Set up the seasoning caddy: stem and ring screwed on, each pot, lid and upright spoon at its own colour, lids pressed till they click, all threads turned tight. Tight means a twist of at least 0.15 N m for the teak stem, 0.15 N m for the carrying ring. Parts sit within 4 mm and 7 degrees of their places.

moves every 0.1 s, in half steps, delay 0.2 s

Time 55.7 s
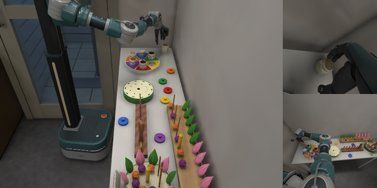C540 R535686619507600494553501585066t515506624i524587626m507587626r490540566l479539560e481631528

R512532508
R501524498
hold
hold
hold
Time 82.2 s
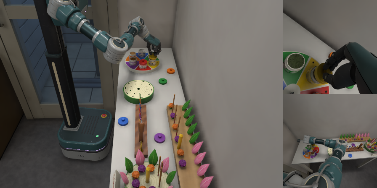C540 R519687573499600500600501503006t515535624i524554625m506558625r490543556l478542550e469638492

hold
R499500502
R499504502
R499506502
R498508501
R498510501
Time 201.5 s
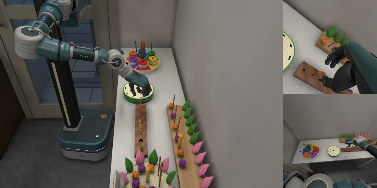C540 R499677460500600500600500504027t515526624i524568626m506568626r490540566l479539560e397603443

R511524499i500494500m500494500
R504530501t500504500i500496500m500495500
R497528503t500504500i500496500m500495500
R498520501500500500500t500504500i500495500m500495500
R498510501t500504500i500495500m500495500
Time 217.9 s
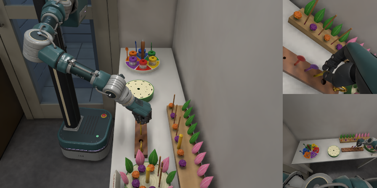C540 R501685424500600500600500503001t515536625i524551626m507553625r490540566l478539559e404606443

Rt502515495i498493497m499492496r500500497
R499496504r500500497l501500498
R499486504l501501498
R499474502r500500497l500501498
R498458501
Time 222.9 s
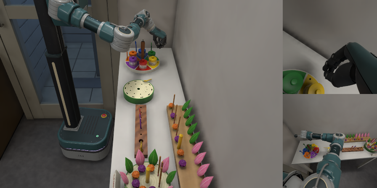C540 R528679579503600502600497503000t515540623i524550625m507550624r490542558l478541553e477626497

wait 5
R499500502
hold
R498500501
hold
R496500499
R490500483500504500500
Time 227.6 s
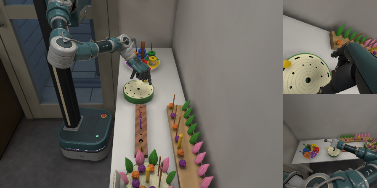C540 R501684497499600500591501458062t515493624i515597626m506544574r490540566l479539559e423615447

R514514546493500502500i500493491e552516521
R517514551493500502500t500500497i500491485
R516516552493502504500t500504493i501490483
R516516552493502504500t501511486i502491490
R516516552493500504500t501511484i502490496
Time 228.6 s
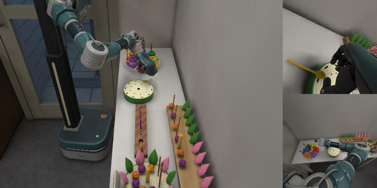C540 R509694521493599487590501457017t517523607i517567608m506544574r490540566l479539559e453628466

R503530518t499496499i500497499
R502522509t500498498i501494498m500500498r500500498l500500499
R499514504500500500500t500501500i500499500m500500501r499500500l500500501
Rt501503500m500500501r500500501l500500501
Rt500504501r500500501l500500501
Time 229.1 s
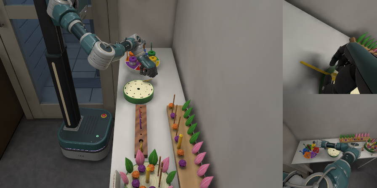C540 R510701525492598485590500456011t517527606i518561607m506544573r490540565l479539559e456632471

Rt500502500i500501500
hold
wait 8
R498508501
R498518501
R496522501
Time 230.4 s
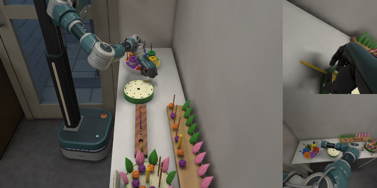C540 R510701525492598485590500456008t517530606i518563608m506544574r490540566l479539560e456633471

R496520499
R496516499
R498512501
hold
hold
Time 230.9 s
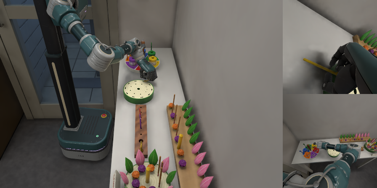C540 R510706525492598485590501456008t517530606i518563608m506544574r490540566l479539560e455635471

hold
Rt500505500i500495500
hold
Ri500495500
Ri500495500
Rt500501500i501495500
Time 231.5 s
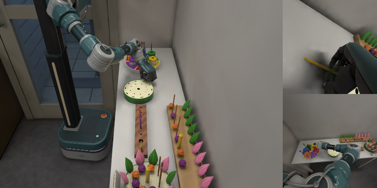C540 R510707525492599485590500456003t517534607i518560608m506544574r490540566l479539560e455635471

Rt500501500i501495500
Rt500502500i501495500
Rt500503500
Rt500499500i500499500
Rt500501498i500498498m500500499r500500499l500500499
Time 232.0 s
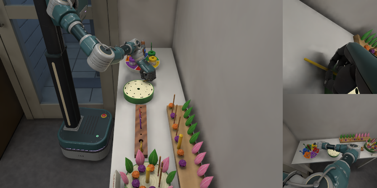C540 R510707525492599485590500456000t517536607i519553608m506544574r490540566l479539560e455635471

Rt500502497i500497497m500500497r500500497l501500497
Rt501504498i501496498
Rm500500497r500500497l501500497
Rm500500497r500500497l500500498
Ri500497498m500500497r500500497l500500498
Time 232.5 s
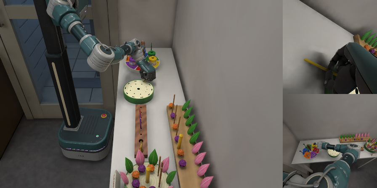C540 R510707525492599485590500456000t517536606i519552608m506544572r490540564l479539557e455635471

Rm500500497l500501498
hold
Rm500500498r500501499
hold
hold
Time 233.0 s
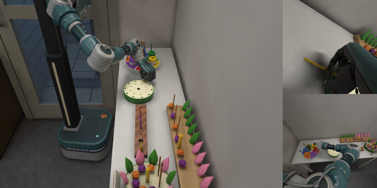C540 R510707525492599485590500456000t518536607i519552608m506544567r490540560l479540554e455635471

Rr500501499
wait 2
R499494502
R499488502
R498482501e505486497
R498480501
R499478502
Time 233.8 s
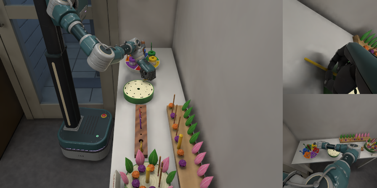C540 R510705525492599485590500456000t518536607i519552608m506544566r490541559l479540554e455634471

R498476501
R498472501
R499468502
R499466502
R497468503
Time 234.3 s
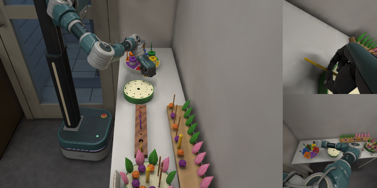C540 R510699525492599485590500456000t518536607i519552608m506544566r490541559l479540554e456632470

R499470502
R499476502
R498486501
hold
hold
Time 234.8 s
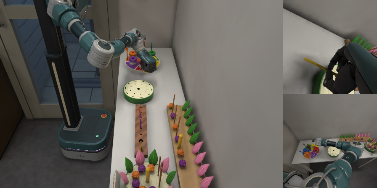C540 R510692525492598485590500457000t518536607i519552608m506544566r490541559l479540554e456629469

hold
R498498499496494499500
R495496496492488500500
R494494492486480498500
R493492488483476495500e494482486
R492492485481472494500
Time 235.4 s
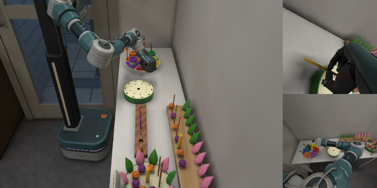C540 R510691524493598480592499462000t518536607i519552608m506544566r490541559l479540554e455627468

R490490485480470496500
R488492484480470496500
R490492485480470496500
R490492483478468496500
R490492483478468496500
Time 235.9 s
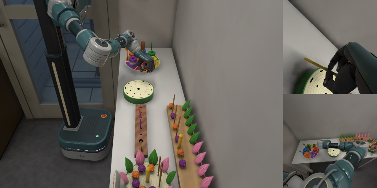C540 R508689519504594465599490486000t518536607i519552608m506544566r490541559l479540554e453624464

R488492484480468496500e477478479
R488492482481470494500
R490492483479470494500
R488494482478470496500
R488492482480468496500
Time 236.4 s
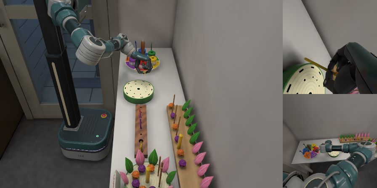C540 R507687513522584450597486520000t518536607i519552608m506544566r490541559l479540554e446619457

R488492482480468496500
R489492480478470496500t499504498l500501499
R489494480479470494500
R489494480481468494500e456478479
R489494480480468496500
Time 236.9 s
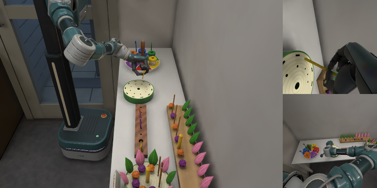C540 R505684507541572444586489549000t517536606i519552608m506544566r490542559l479541553e435615451

R491494481480470496500
R489496480480470496500
R489502480482474497500
R491504481487478496500
R495510488492486498500
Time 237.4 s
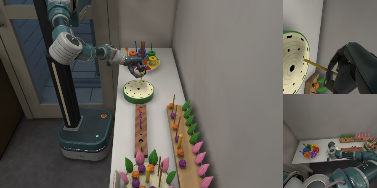C540 R503683502558561446570496571000t517536606i519552608m506544566r490542559l478541553e426611447

R495512495496494499500
R498508499
hold
hold
hold
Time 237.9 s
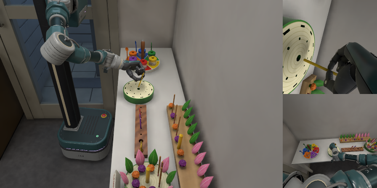C540 R503685498565556449562500578000t517536606i519552608m506544566r490542559l478541553e421610446

R496500501
R491500502
R489502503
R491504504e490508499
R495504503e492508500
R495506503e494508500
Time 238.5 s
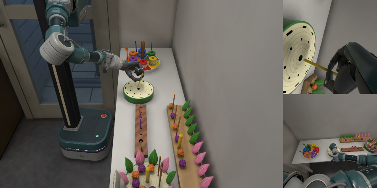C540 R501686498565556449562500578000t517536606i519552608m506544566r490542559l478541553e419611445

R497506503e500502500
R497506503e500502500
R499504504
R497506503
R497506503
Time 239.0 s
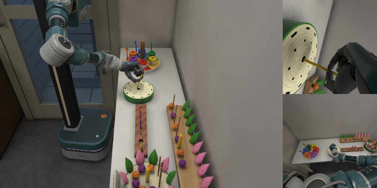C540 R501687499565556449562500578000t517536606i519552608m506544566r490542559l478541553e419612445

R496506505
R497504503
hold
hold
hold
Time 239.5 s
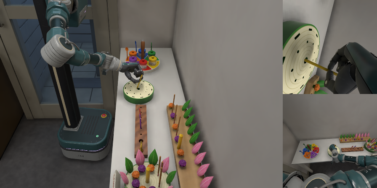C540 R500689499565556449562500578000t516536606i519552608m506544566r490542559l478541553e420613446

R499498504
R499494504
R501492502
R504492499
R509496498
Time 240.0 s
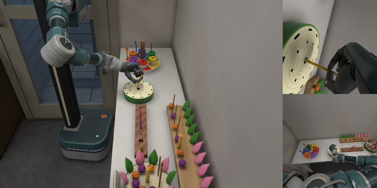C540 R500688499565557449562500578000t516536606i519552608m506544566r490542559l478541553e420613446

R509498496
R509500498
R506500500
R502502501
R497504503
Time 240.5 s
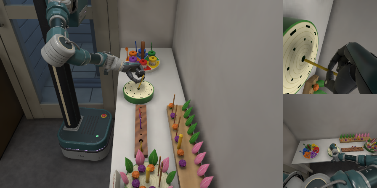C540 R503688498565556449562500578000t516536606i519552608m506544566r490542559l478541553e420613446

R495506505
R496506505t502504498
R497506503
R497506503
R495506503
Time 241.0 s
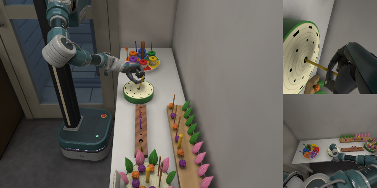C540 R503690498565557449562500578000t517536606i519552608m506544566r490542559l478541553e421613446

hold
hold
hold
R499502502
R499504502
R499506502
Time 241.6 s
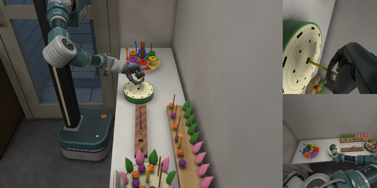C540 R502691498565556449562500578000t517536606i519552608m506544566r490542559l478541553e422614446

R499508502
R499506502
R499504502
R499504502
R497504503
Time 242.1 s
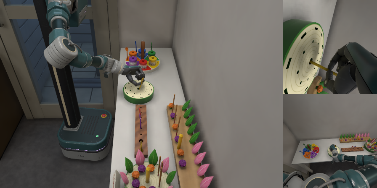C540 R502693498565556449562500578000t517536606i519552608m506544566r490542559l478541553e422615447

R497504503
R499502502
R499502502
R499500502
hold
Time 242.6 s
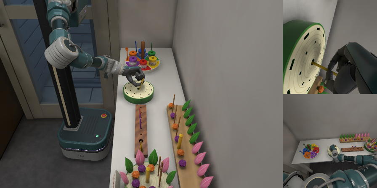C540 R502694498565556449562500578000t517536606i519552608m506544566r490542559l478541553e423616447

hold
Rt500502499i500498499
Rt499500500i500499500
Rt500499500i500501500
Rt500498500i500502500
Rt501497500i500503500
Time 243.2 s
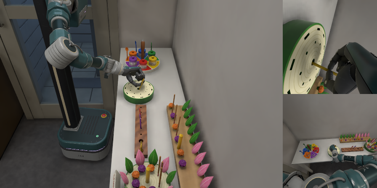C540 R503694498565556449562500578000t517536606i519552608m506544566r490542559l478541553e423616447

Rt501493500i499509500m500500502r500500502l500500502
Rt500490501i498513499m500500505l500500503
Rt500494501m500500506l500498505
Rt500498500i499505500m500500505r500500502l501498503
Rm500500503l501499503
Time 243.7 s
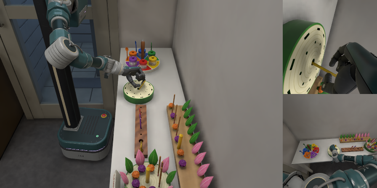C540 R503694498565556449562500578013t517526607i517565607m506544571r490542561l478540556e423616447

Rr500500502
Rm500500501r499500502
hold
Rr500500502
hold
Rr500499501
R497496503r500499501
R492492506
R486478513
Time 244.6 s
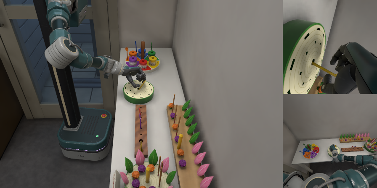C540 R502694498565556449562500578013t518527607i517566608m506544574r490541565l479539559e423616447

R478462519
R475446522
R474432524e476472491
R477434521
R485448515
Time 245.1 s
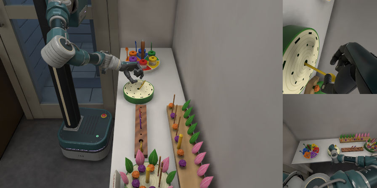C540 R498685502565557449562500578013t518527607i517566608m506544574r490540566l479539559e418612445

R491468508
R496484505
hold
hold
R498500501
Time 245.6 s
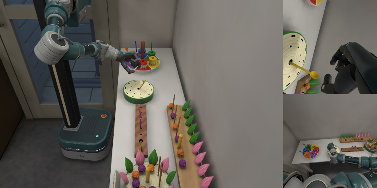C540 R495675504565557449562500578013t518527607i517566608m506544574r490540566l479539559e415609444

Rt500500501i500501502m500500501
Rt500494509i499509511m499501512
Rt500480517i501523517m498513534
Rt499469516i503533513m499544547
Rt500470507i505528504m501557537
Rt498480499i506514499m502546516
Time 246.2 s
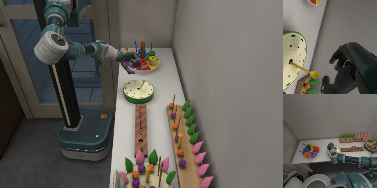C540 R495675504565556449562500578037t518514620i517584624m505549599r490540566l479539559e415609444

Ri504505499m501525502
Rt498496499
hold
Rt500506501i500498500m500499499
R499496502502504501500t500513501i500493501m500493499
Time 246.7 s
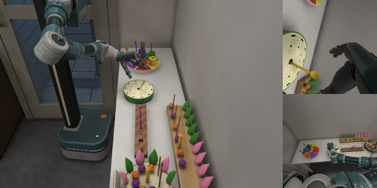C540 R495675504565556449562500578096t515488623i523606624m506605626r490540566l479539559e415609444

R501492502505510504500t500516501i500488501m500489500
R501490502510518507500t500513500i501492499m500487500
R501488502514524508500t500513500i501495498m500487500
R503486503516528509500t500514500i500494499m500488500
R506486500518530509500t500514500i500489500m500488500
